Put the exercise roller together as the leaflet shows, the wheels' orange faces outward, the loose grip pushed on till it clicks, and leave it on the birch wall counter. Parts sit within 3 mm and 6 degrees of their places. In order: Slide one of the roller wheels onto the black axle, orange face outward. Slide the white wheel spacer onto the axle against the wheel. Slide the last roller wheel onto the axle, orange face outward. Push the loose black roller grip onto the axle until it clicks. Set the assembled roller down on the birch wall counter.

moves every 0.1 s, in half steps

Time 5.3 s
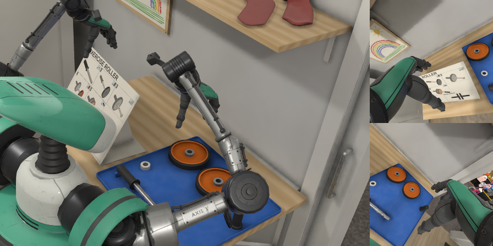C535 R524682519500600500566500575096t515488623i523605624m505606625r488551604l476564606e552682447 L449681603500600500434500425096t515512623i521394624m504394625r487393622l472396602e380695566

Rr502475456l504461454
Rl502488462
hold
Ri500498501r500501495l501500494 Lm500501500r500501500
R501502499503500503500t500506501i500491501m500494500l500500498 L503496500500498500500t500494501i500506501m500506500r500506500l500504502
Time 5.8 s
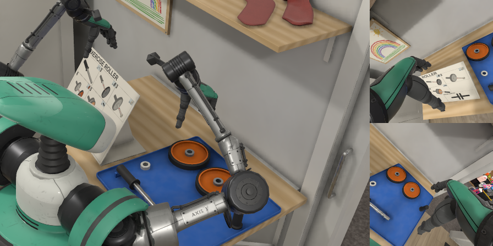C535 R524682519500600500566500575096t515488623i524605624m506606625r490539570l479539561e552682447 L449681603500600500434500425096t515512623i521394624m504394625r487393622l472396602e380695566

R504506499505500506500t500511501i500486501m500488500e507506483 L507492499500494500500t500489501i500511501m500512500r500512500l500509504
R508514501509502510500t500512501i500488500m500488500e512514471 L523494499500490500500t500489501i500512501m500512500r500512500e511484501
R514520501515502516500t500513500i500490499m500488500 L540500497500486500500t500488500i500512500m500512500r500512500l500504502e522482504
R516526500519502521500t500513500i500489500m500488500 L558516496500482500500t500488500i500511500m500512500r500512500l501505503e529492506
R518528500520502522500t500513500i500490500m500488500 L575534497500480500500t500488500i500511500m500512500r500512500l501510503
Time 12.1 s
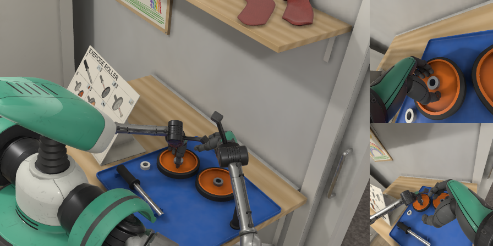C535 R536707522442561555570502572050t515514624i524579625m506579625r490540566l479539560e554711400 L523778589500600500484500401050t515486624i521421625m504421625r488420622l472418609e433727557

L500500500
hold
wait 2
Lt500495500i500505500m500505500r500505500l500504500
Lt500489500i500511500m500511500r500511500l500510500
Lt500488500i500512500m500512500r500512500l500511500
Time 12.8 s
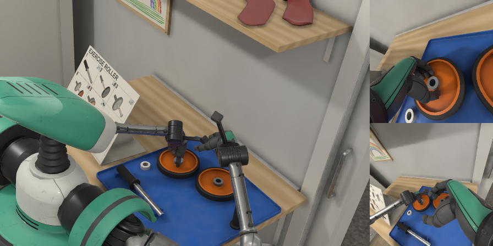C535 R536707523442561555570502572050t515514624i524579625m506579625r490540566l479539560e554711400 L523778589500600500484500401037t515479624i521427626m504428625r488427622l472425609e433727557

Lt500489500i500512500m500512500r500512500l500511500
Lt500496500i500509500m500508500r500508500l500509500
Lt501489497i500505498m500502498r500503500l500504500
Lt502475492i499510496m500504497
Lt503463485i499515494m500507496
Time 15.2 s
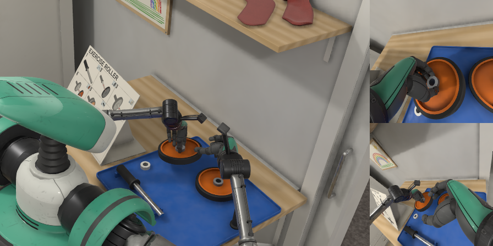C535 R536711525436546561570503571050t515514624i524579625m506579625r490540566l479539560e552713397 L523760587513598487482489402027t515473624i520431625m503431625r488438622l472437609e428724561

R508534515520502522500 L499426477472502471500
R509536513523502523500 L498436470469502471500
R508536512523502523500 L498444464469502471500
R508536512521504524500 L498448462471502470500
R509534513520504522500 L500454457471502470500
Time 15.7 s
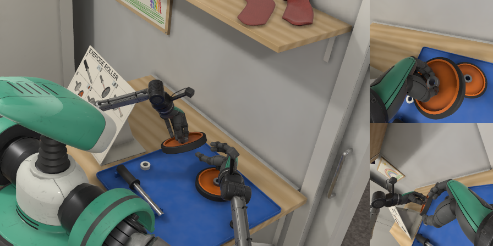C535 R538719529430520569571504570050t515514624i524579625m506579625r490540566l479539560e550718395 L524745578537586463475471408027t515473624i520431625m503431625r488438622l472437609e420724563

R505532514520502522500 L500458455469502471500
R505532514520502522500 L500462452469502471500
R502530517521502524500 L500466449472504471500t501468487m502514495
R500526518521504524500 L500466449472504471500e471526494
R497522518521504524500 L500466449471502470500e472526493
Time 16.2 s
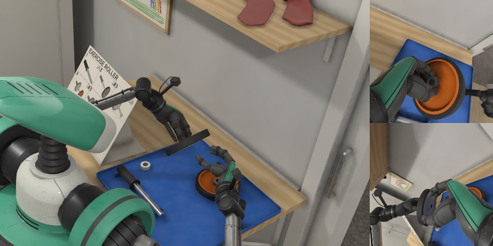C535 R539725534430493571571506570050t515514624i524579625m506579625r490540566l479539560e544736399 L525735564554562443464456418027t514473624i521432625m504431625r488438622l472437609e413731562

R493518519520504522500 L500466449469502471500
R489516521517502519500 L502466451469502471500
R487510522515502516500 L503462455472502471500t504468488
R485504522509502510500 L501464459475502474500
R485500519505500506500 L499468466477502477500
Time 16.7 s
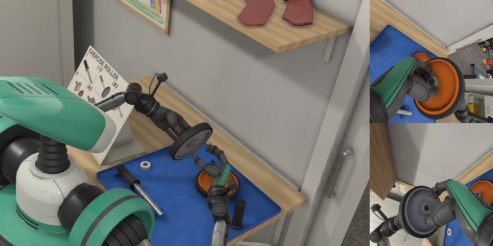C535 R537727539434475571571507570050t515514624i524579625m506579625r490540566l479539560e532754407 L526725552565532431452448430027t513473624i521432625m504431626r488438622l472437609e408738559

R488496511 L500482479485502486500
R496498504501500501500 L501492492
Lt505468487
hold
hold
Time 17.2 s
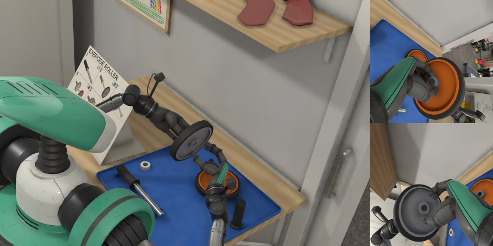C535 R536727540434474570571507570050t515514624i524579625m506579625r490540566l479539560e531755409 L526723550566526429449447433027t513473624i521432625m504431625r488438622l472437609e407740558

R496498498
R493496498500502500500
R490496498
R489496496500502500500 Lt506468487
R490496498500502500500
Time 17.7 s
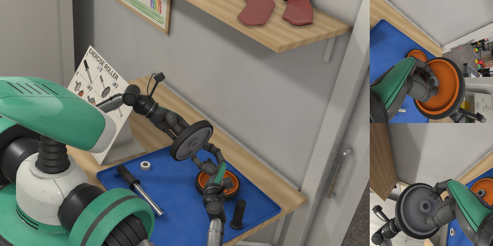C535 R534726539435474571572508569050t515514624i524579625m506579625r490540566l479539560e532754408 L526723551566526429449447433027t515473624i521432625m504431625r488438622l472437609e407740558

R491496502
R493496507
R494496508
R494496508
R493496507
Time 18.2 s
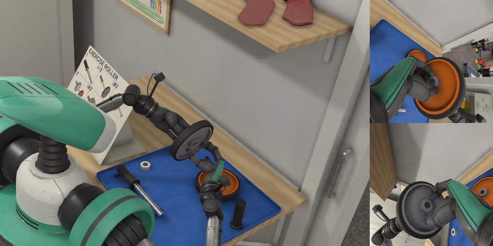C535 R532725541435474572572508568050t515514624i524579625m506579625r490540566l479539560e534753408 L526723551566526429449447433027t516473624i521432625m504431625r488438622l472437609e407740558

R493496507
R491496508
R494496508
R493496507
R493496507
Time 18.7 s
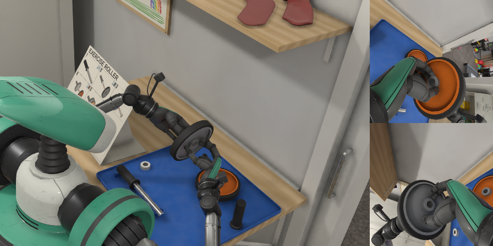C535 R531725543435474572573508568050t515514624i524579625m506579625r490540566l479539560e536751410 L526723551566526429449447433027t516473624i521432625m504431625r488438622l472437609e407740558

R493496507
R493496507
R493498507
R500500500 Lt503468487
R502500496t500501500
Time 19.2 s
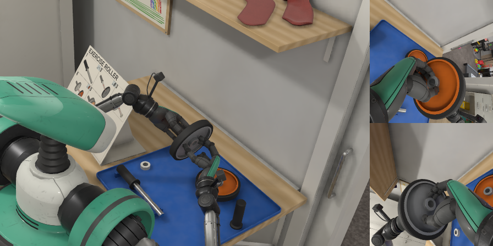C535 R530724544435474572573508568050t515514624i524579625m506579625r490540566l479539560e538749411 L526723551566526429449447433027t516473624i521432625m504431625r488438622l472437609e407740558

hold
hold
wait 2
Rt500503500i500497500m500497500
Rt500508500i500492500m500492500
Rt500512500i500488500m500488500
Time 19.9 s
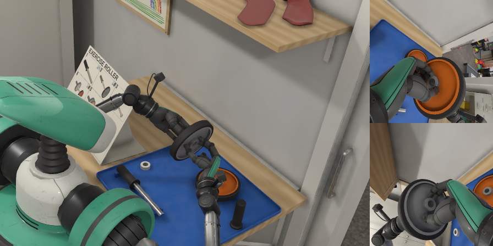C535 R530724544435474572573508568040t515519624i524574625m506575625r490540566l479539560e538749410 L526723550566526429449447433027t516473624i521432625m504431625r488438622l472437609e407740558

Rt500511500i500488500m500488500
Rt500510500i500488500m500502500
Rt500505500i500499500m500498499
Rt501512497i499494498m500491497r500500498l500500499
Rt503524491i497486495m500482494r500500497l501500497
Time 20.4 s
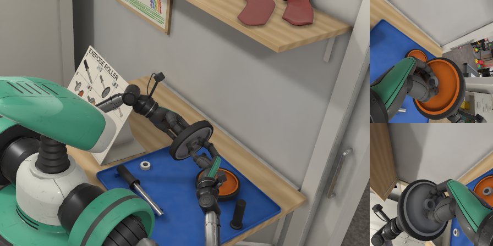C535 R530724544435474572573508568029t515527625i524569626m506572626r490540566l479539559e538750410 L526723550566526429449447433027t515474624i521432625m504431625r488438622l472437609e407740558

Rt504533486i497480493m499478492
Rr500500497l501501497
Rt504533486i497479493m500478492r500500497l501500497
hold
Rr500500497l500500498
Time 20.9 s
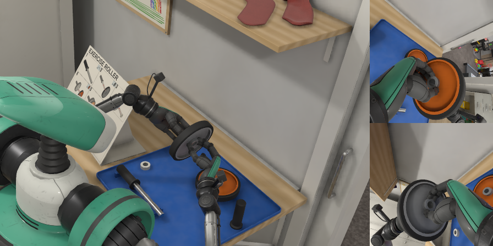C535 R530724544435474572573508568027t515528624i524568625m506571626r490540561l479539555e538749410 L526723550566526429449447433027t515474624i521432625m504431625r488438622l472437609e407740558

hold
Rr500501497l500500498 Lt501483495i500511497m500507497
Lt499500500i500501500m500501500
Rr500501498l500501498 Lt500501500i500499500m500499500r500499500l500499500
Lt500501500i500498500m500498500r500498500l500498500
Lt501500500i500497500m500497500r500497500l500497500
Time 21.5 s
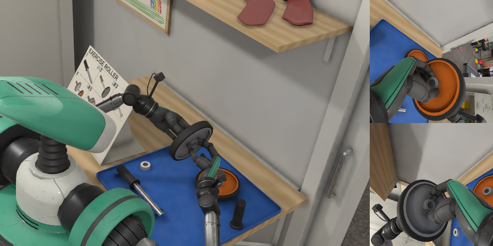C535 R530724544435474572573508568027t515527624i524567625m507570626r490541557l478540552e538749410 L526723551566526429449447433032t514477624i521430625m503430625r488437622l472435609e407740558

Ri498481494r500501499l500501499 Lt501501500i500497500m500497500r500496500l500496500
Lt501508500i500492500m500492500r500488500l500489500
Rt502528490i498485496m498483494r500501499l500501499 Li500495500m501495500l500488500
Rt502525491i497487496m498485494r499501499 Lt501507500r500490500
Rt502526491 Lt500504500r500496500
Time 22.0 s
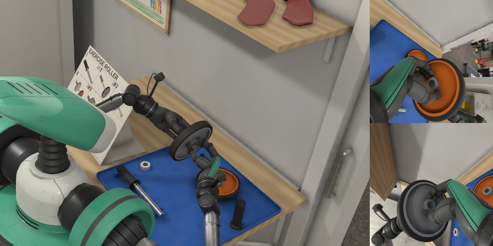C535 R530724544435474572572508568027t515527624i524567626m505570626r490542556l478542551e538750410 L526723551566526429449447433046t515484624i521424625m504423625r488425622l472423610e407740558

Rt503527491i497486496r499501499 Lt500502500
hold
Rt503528490i498485496m501484495 Lt499500500
Rt503529489i498485495m501484494 Lt499499500
Rt503530489
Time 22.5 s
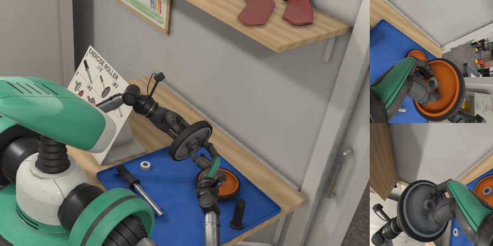C535 R530724544435474572572508568027t515526624i524567626m506570626r489543556l478542551e538750410 L526723551566526429449447433047t515486624i521424625m504423625r488423622l472422610e407740558

Ri498484495m500483494 L499500501i500499500m500499500r500499500l501498500
R504500496500500497500t504531488m499482493 L493498507501500501500
R509502489500500494500t504532488 L484494515504502502500t500499500
R514502485499500490500t504533487i497483495 L470492524510504502500
R514500482498500486500 L461492529515508505500
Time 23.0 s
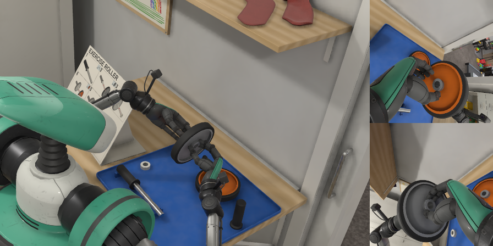C535 R532725542434477572573504569027t515527624i524567626m505570626r489543556l478542551e536751409 L522722554564530429448449431047t515484624i521423625m504422625r487423622l473420610e405739559

R515498484500500482500t504534486i497482494m500481493 L457498527524512509500
R514496485500500479500 L457502524528514510500
R513492488500498479500t504535485m500481492 L456510520532516512500
R512488487500498479500 L457514514532516512500
R512488487501500480500 L454522509535518512500
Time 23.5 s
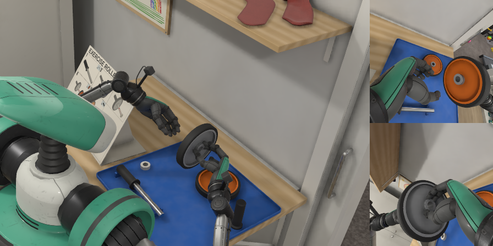C535 R535724538431489571572493569026t515527624i525567626m505570626r489543556l478542551e536751407 L512724559553551432444460427047t515484624i521423625m504422625r487423622l473420610e398734562

R512488487501500480500 L454528503535518512500
R512486487498500480500 L453534501533516513500
R515484487498500480500 L453536499532516512500
R515484487500498479500 L455540494532518512500
R514484485501498480500i496481493 L456546493532518512500
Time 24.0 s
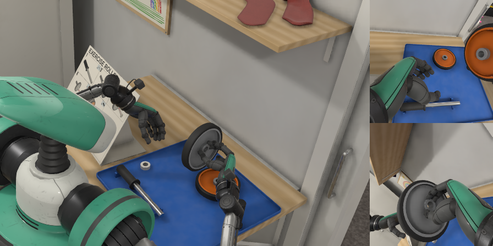C535 R539721535429503571569479570026t515527624i525567626m505570626r489543556l478542551e537748405 L498735560535576445435477427047t515484624i521423625m504422625r487423622l473420610e389731562

R514482485501500480500 L458548492535516512500
R514482485500500479500 L459550490535516512500
R514482485500500479500 L461552489532516512500
R514482485498498480500 L464556489532518512500
R514482485498498480500 L468558488532518512500
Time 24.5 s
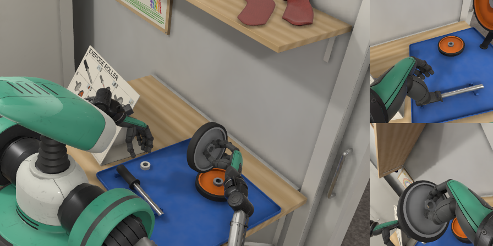C535 R542718531430516570563467570026t515527624i523567626m505569626r489543556l478542551e539746403 L488749558520592466427491433047t515484624i521423625m504422625r487423622l473420610e378730560

R515482487500500479500 L471560488532516512500
R515482487500500479500 L475564487531514510500
R514482485500500479500 L479566489528512510500
R515482484499498477500 L484566491521510508500
R514484485500498479500 L488562495514508507500
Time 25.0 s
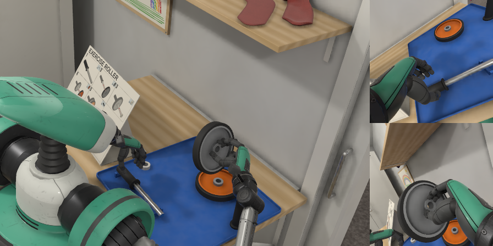C535 R546714527435529570555456571026t515527624i523567626m505569626r489543556l478542551e541742402 L482766556509599486420499440047t515484624i521423625m504422625r487423622l473420610e373731557

R509488489501500486500 L493540498507504502500
R502496496 L497516500
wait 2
R500498500
L501502499t500498500i500501500r500501500l500502500
L503508500t501491499i500505499m500502499
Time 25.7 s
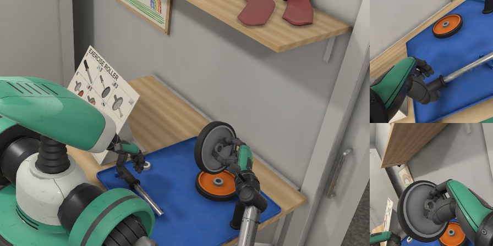C535 R547713527436532570554454570026t515527624i523567626m505569626r489543556l478542551e542741402 L481770556509599488419500441047t515484624i521423625m504422625r487423622l473420610e372731556

L504518499t500498500i500501500m500501500
L504530499t500491499i500505500m500503500r500501500
L504538499t500503501i500499501m500501501
L503540497i500499500e502508496
L501536499
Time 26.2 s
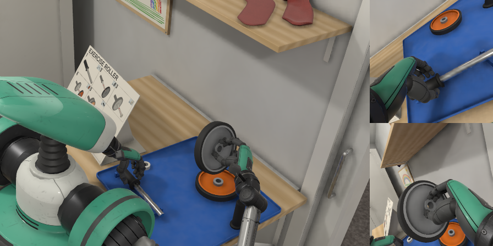C535 R547713527436532570554454570026t515527624i523567626m505569626r489543556l478542551e542742402 L482778556509599488419500441040t515480624i521426626m504425626r488424622l473422610e373734555

L500530500t500502500
L499520499
Rt503535485i498481493m501481493 L500508500
hold
L500500500
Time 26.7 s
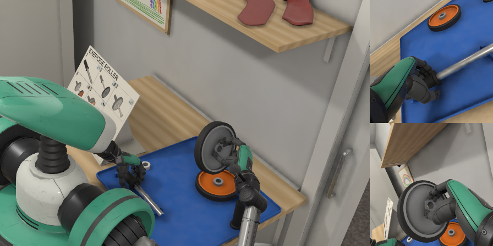C535 R547713527436532570554454570027t514526624i523566625m505570626r489543556l478542551e542741402 L482782556509599488419500441042t515482624i521425625m504425626r488424622l473422610e372735554

Lt500495500i500505500m500506500r500505500l500503500
hold
Lt500495500r500505500l500503500
Lt500496500i500505500m500506500r500505500l500503500
Lt500496500m500506500r500505500l500503500
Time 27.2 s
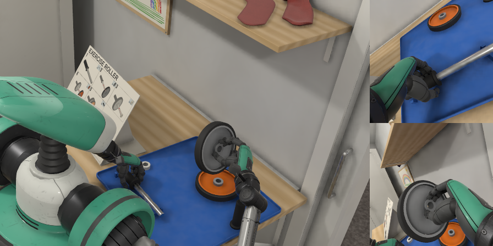C535 R547713527436532570554454570027t514526624i523566625m506570626r489543556l478542551e542742402 L482782556509599488419500441031t515476624i521430625m504431626r488430622l473425610e372735554

Lt500496500i500505500r500505500l500504500
Lt500496500i500505500m500506500r500505500l500504500
Lt500495500i500505500m500506500r500505500l500504500
Lt499495500i500505500m500506500r500506500l500505500
Lt500494498i500503499m500502499r500506500l500507500
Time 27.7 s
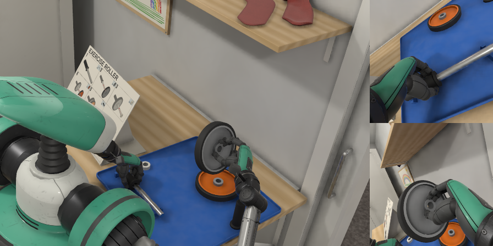C535 R547713527436532570554454570027t514526624i523566625m506570626r489543556l478542551e542742402 L483782556509599488419500441020t515473625i521437626m504439626r487437622l473431610e372735554

Lt502479493i500509497m500504497r500503499l500509500
Lt503467486i499515494m500507496r500505498
Lt503466485i499518493m500509496r501506498l500503499
Lt502475488i499517493m500507497r501504499l501505499
Lt502485494m500504499l501505499
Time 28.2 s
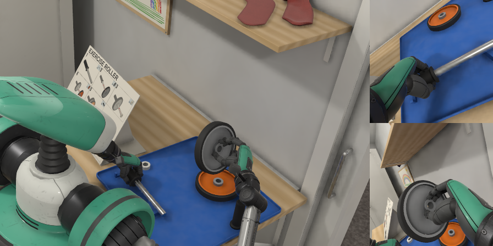C535 R547713527436532570554454570027t514526624i523566625m506570626r489543556l478542551e542742402 L482782556509599488419500441000t516455619i520443623m504447622r488445620l472439609e372735554

Lt502485494i500515495r500502500
Lt502483493m500502500
Ll501504499
Li499515494r500502499
L500498500
Rt505535485
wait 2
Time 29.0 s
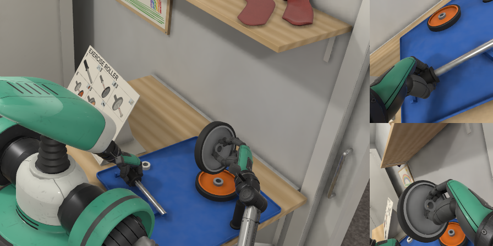C535 R547713527436532570554454570027t514526624i523566625m506570626r489543556l478542551e542742402 L482782556509599488419500441000t516458620i520443623m504450621r488448619l473441609e372735554

L500488500
L500478500500498500500
R501498499 L501456501497498500500
R503498500501498499500 L504438502493498498500
R507498499503498497500 L512416508489498496500
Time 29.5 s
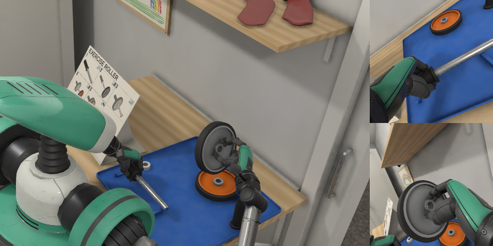C535 R547713527436532570554454570027t514526624i523566625m506570626r489543556l478542551e541742402 L483776556509599487420499440000t517458620i520443623m504450621r488448619l473442609e373733556

R510498499506498495500 L522404513483498493500t500482492
R514498498505498493500 L536400522478498493500
R517500498506496492500 L548404527474498491500
R520498498507496493500 L563414535472498490500
R520498498509496492500 L574424538469498490500
